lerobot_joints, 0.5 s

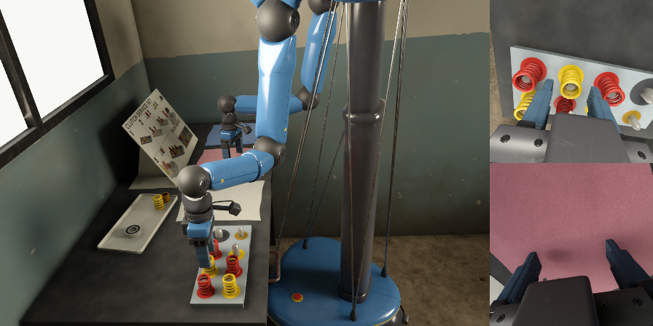R joints -36 4 97 0 -101 36, 390 10 830, 0 0 -100, 0 -100 0, 94. L joints 80 7 102 0 -108 -58, 148 603 877, 0 1 -100, 38 -93 -1, 50. Torso joints 725. Base. Camera -333 1206 1545, 43 -77 -48, -89 -44 -9
{"right_j1.pos": -36.1, "right_j2.pos": 4.3, "right_j3.pos": 96.6, "right_j4.pos": 0.0, "right_j5.pos": -101.0, "right_j6.pos": 36.1, "right_grip.pos": 100, "left_j1.pos": 80.0, "left_j2.pos": 6.8, "left_j3.pos": 102.1, "left_j4.pos": 0.0, "left_j5.pos": -108.5, "left_j6.pos": -57.8, "left_grip.pos": 54, "t1.pos": 724.7, "forward.pos": 0.0, "left.pos": 0.0, "turn_left.pos": 0.0}

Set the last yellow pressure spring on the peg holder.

{"right_j1.pos": -36.1, "right_j2.pos": 4.3, "right_j3.pos": 96.7, "right_j4.pos": 0.0, "right_j5.pos": -101.0, "right_j6.pos": 36.1, "right_grip.pos": 100, "left_j1.pos": 68.2, "left_j2.pos": 4.2, "left_j3.pos": 109.1, "left_j4.pos": 0.1, "left_j5.pos": -113.3, "left_j6.pos": -36.9, "left_grip.pos": 54, "t1.pos": 724.7, "forward.pos": 0.2, "left.pos": 0.0, "turn_left.pos": 0.0}
